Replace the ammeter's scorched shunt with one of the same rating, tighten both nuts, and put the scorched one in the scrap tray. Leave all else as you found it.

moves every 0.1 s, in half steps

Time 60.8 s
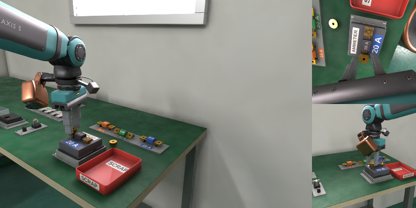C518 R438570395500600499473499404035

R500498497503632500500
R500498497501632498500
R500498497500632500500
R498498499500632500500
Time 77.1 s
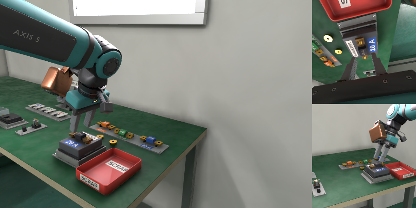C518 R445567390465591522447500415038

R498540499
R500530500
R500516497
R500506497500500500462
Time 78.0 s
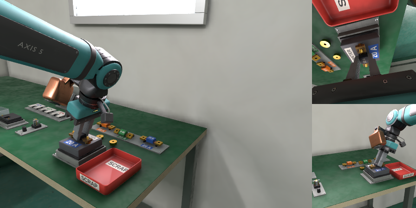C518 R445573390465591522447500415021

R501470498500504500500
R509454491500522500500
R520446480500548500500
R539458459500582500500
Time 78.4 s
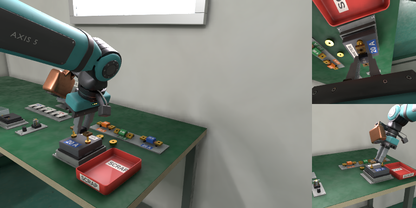C518 R447566389468591526436500423021

R558480443501606498500
R568504433501618498500
R569516431501620498500
R562528438501612498500
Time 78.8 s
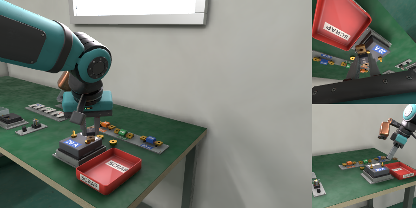C518 R458565378492591540402499481021

R555536444501604498500
R548544451500596497500
R540548455500582497500
R531548463500562497500
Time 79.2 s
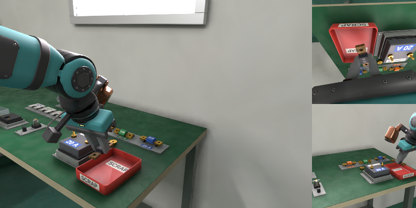C518 R467573369517591538409500542021

R519534477501536498500
R508516489
hold
hold
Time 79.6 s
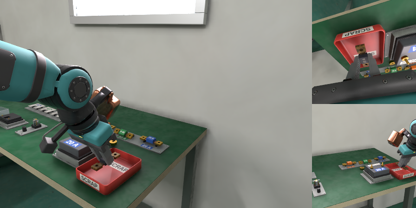C518 R470577366523591535417500555021

R498500499
R498516499
R498534499
R498542499
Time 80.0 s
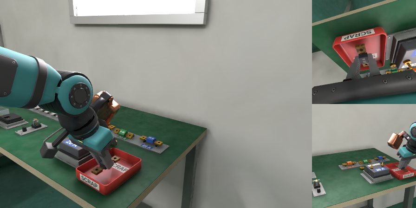C518 R470581366523591535417500555021

R498536499
R498528499
R500520497
hold
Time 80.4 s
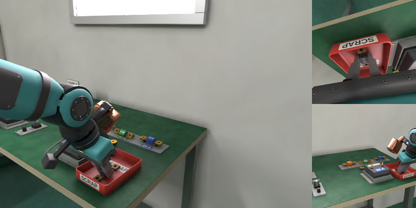C518 R470586366523591535417500555021

R500502497
R498500499
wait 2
R500500500500500500513
hold
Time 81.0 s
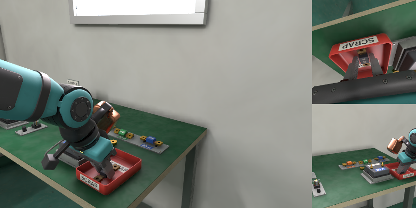C518 R470587366523591535417500555034

hold
hold
R500482497
R500458497
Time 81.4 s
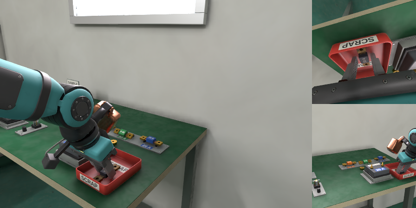C518 R470586366523591535417500555034

R504426505
R510400517
R529408543
R550440575501500498500
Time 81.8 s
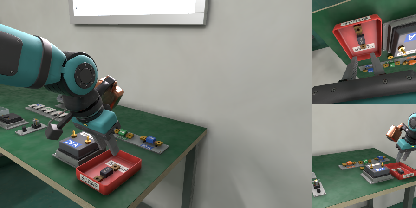C518 R473570371523591535417500555034

R567476602501498498540
R576494616502498497540
R576498616504498498540
R578496615504500498524
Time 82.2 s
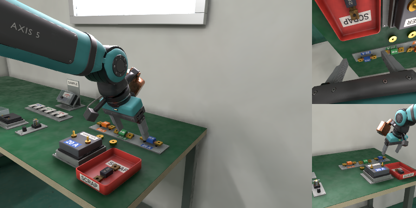C518 R485568389524590536416500554086

R572506608
R567522599502500497500
R548540574
R527550541504498498500
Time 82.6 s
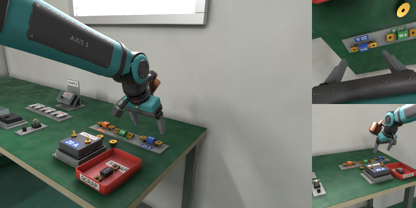C518 R497572408524590537416501554092

R510542514
R500524500
hold
hold
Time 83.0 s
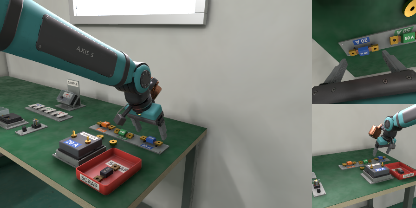C518 R498578410524589538416500554092

hold
hold
hold
R497496500
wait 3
R497516500
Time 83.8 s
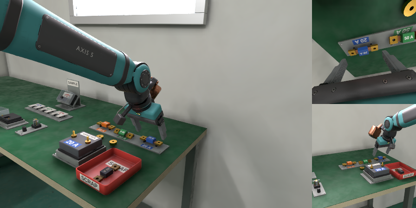C518 R498578410524589538416500554092

R499534502500502500500
R499542502
R498532499
R497518498
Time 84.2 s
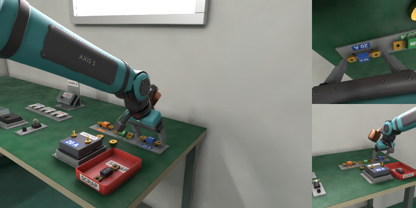C518 R498585410525589538416500555092

R497506498500500500460
R498500499500500500460
R498496499500500500460
R498496499500500500490
R498494499500500500490
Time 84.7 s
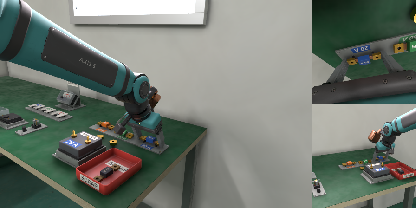C518 R498586410525589538416500555083

R498478499500500500490
R498454499
R489422495
R475404490
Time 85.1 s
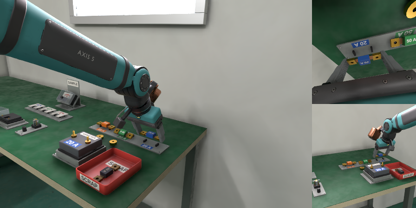C518 R498579410524589538416500555083

R442408478
R408430464
R381462457500498500500
R370488451
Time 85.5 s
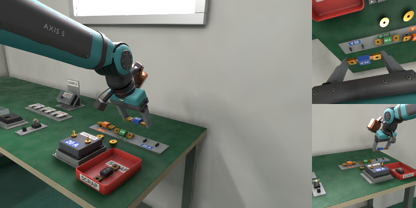C518 R484566405525589538416500554083

R367502452500498500500
R369506450
R372506452
R381506454
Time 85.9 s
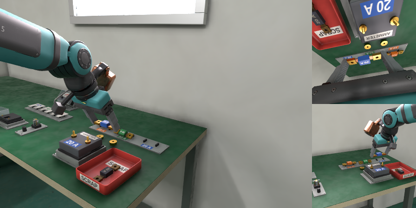C518 R460567396525589538416501554083

R402504462
R427502472
R457500484
hold
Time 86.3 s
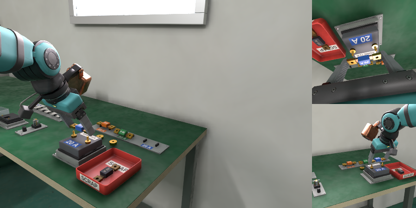C518 R446568391525589538416501554083

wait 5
R501498498
hold
hold
hold
R500504497
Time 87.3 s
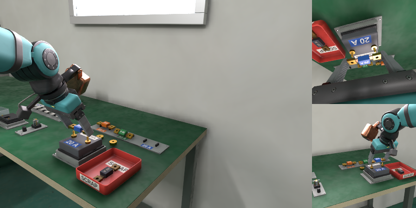C518 R445568391525589538416500554083

R500512497500502500500
R500518497
R500518497
R500522497
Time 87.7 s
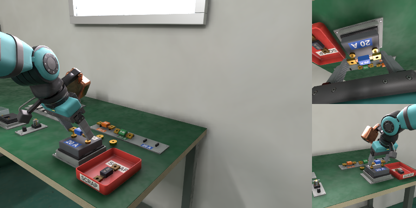C518 R445571390525589538416500555083

R498526499
R500520500
hold
hold
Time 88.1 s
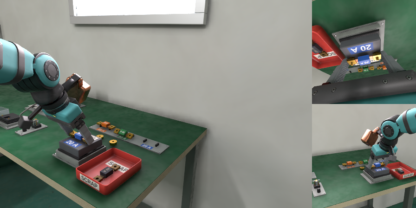C518 R445574391525589538416500554083

R500502497500500500510
R500502497500500500509
hold
hold
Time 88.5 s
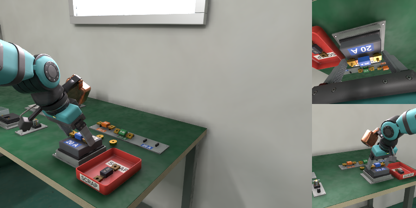C518 R445575390525589538416500554092

R500492500
R502470501499496502500
R504448505496488502500
R519446518489466505500
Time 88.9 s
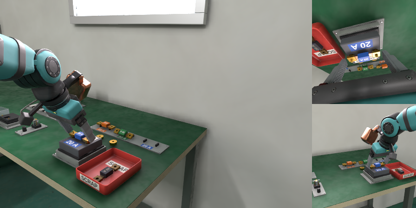C518 R445571391523590538415500552092

R533462533483448507500
R549482548476432510500
R559492555473424507460
R565498557470418503460
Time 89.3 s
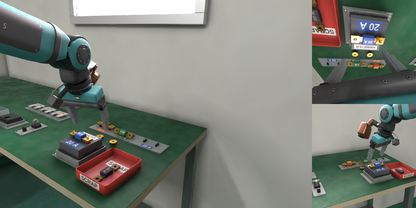C518 R453566399506595530401501517082

R567506558470416501460
R559526548469416495479
R545552533470416491500
R527568514474424489500
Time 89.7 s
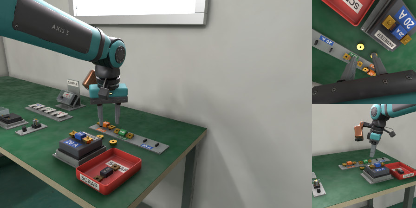C518 R464571408496599512407501464039

R512570504478434489500
R504550498486456492500
R500526497494476495500
hold
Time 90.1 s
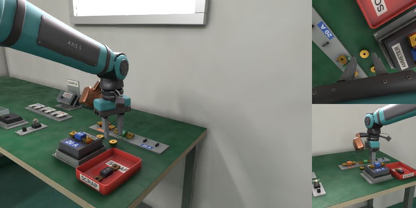C518 R466581408499600500423500436039

hold
hold
hold
hold
R500514497
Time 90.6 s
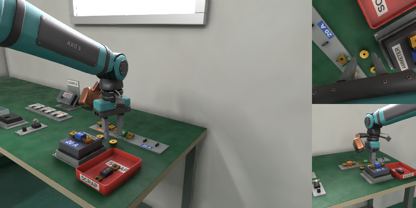C518 R466581408500600500423500436039

R498530496
R498536496
R498528499
R498516499
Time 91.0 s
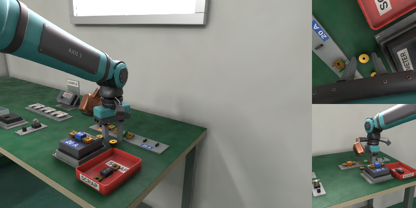C518 R466587408500600500423500436039

R498506499500500500461
hold
hold
hold
R501494498500498500500
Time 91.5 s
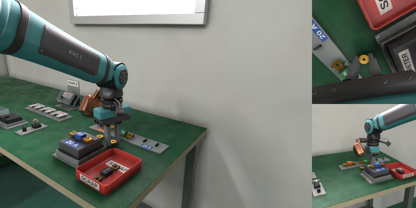C518 R466588408500600500423500436023

R501472498500480500500
R500448500500458500500
R498424499501428498500
R496412495501406498500
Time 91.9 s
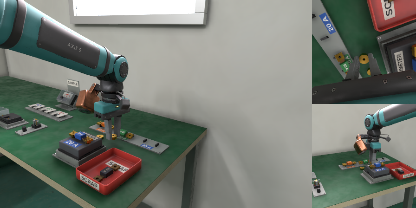C518 R466580408500600500440500420023

R490412483500392500500
R481420472498390499500
R469448451498390499500
R456470434498390499500
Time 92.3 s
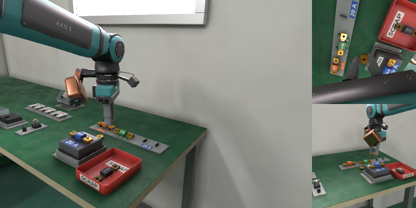C518 R463566404500600500505500400023

R452492423500390500500
R452498423500392500500
R457500432500404500500
R465500446498422499500
